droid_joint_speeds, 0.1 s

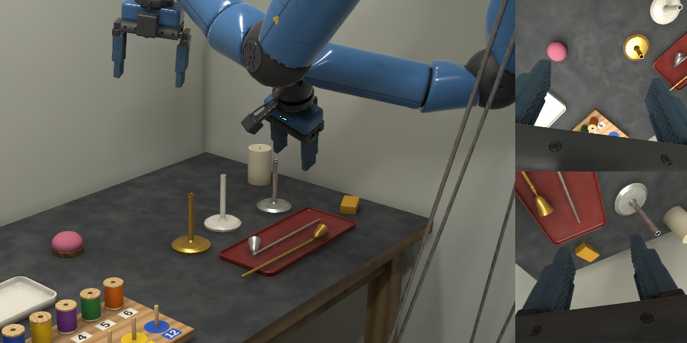R joints -35 4 96 -29 -101 123, 448 -90 164, 24 -42 -88, 96 -1 27, 56. L joints -12 32 87 0 -110 134, 620 96 313, 15 -4 -99, -84 -53 -11, 94. Torso joints 775. Camera -391 1089 667, 58 -74 -35, -78 -62 2

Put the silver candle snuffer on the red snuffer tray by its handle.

done
